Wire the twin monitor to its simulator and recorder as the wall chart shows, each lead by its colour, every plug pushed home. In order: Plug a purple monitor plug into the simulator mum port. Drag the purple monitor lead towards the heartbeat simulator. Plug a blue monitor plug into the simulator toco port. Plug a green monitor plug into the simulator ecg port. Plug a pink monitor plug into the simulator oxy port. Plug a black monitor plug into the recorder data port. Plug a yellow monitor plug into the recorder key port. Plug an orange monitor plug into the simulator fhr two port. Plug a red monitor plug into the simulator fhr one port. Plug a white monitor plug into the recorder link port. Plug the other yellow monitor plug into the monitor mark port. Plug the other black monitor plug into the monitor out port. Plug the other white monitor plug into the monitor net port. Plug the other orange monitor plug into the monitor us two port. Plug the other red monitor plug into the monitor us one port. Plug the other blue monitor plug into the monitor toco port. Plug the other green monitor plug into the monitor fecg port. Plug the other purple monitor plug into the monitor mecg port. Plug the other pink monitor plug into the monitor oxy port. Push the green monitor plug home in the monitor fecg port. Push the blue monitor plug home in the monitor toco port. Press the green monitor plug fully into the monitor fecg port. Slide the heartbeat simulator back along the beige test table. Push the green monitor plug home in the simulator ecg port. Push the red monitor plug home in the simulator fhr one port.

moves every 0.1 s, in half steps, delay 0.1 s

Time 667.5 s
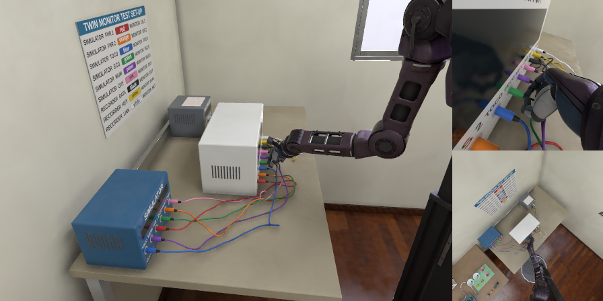C530 R532659494453588504515503599000t512532590i516544592m506538553r492536547l482535543e603601431

Rt503503498i501499497m500498506r500498505l500499503
Rt502496500i499507499m499500507l500499504
R495486497t502494501i499508500m499500507
R500476497t501494501i499507500m500500502r500500502
R521466495t500497501i499504501m500500502r500500502l500500501e535500503
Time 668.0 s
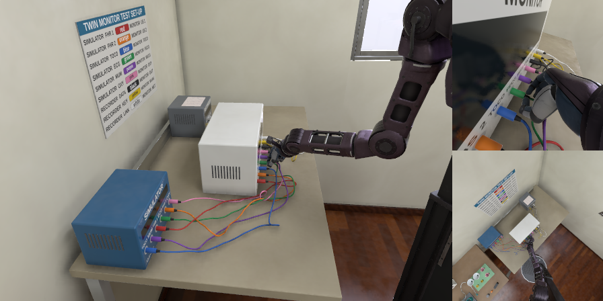C530 R532656493453588504515503599005t515527590i515552591m505537561r492534552l482534547e604601431

R543460491i500500501l500500501
R554462489i500499500r500500502l500500501
R551472490m500500501r500500502l501499503
R533486492r500500502
Rl500500501
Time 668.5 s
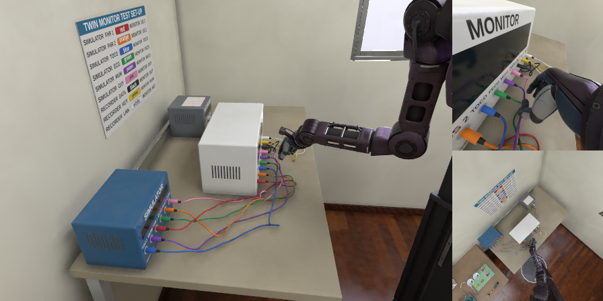C530 R543648492453588505515503599006t514526591i515553592m505537562r492534555l482533550e617601429

hold
R498500499
Rl501500500
hold
R490502500499500502500t500499500
R473508503
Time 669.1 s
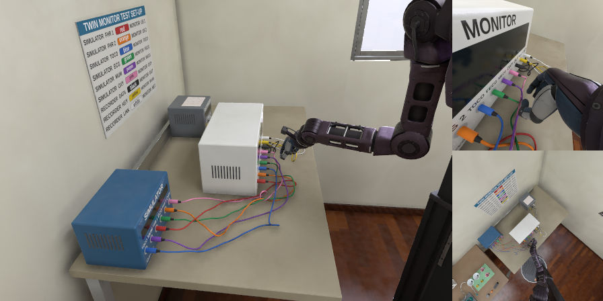C530 R543648492453588504515503599006t514526591i515553591m505537562r492534556l482533550e616601429

R454514506498500503500
R443518508497500505500
R445522508
R462526505498500503500
R480528501
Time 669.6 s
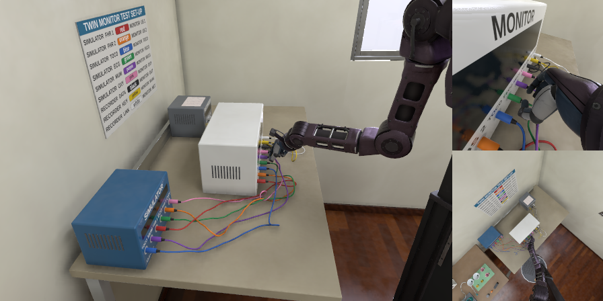C530 R531653494450587502515506599007t514525591i515553591m505537562r492534556l482533550e604601432

R494526498
R500520497
R501510498
Ri500501501
hold
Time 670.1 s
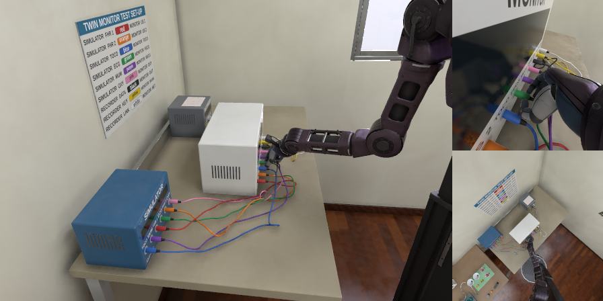C530 R529658494450586502515507599007t515525591i515552591m505537562r492534556l482533550e602601433

hold
Rt500505500i501495500
hold
Ri500495500
Rt500503498i500496498
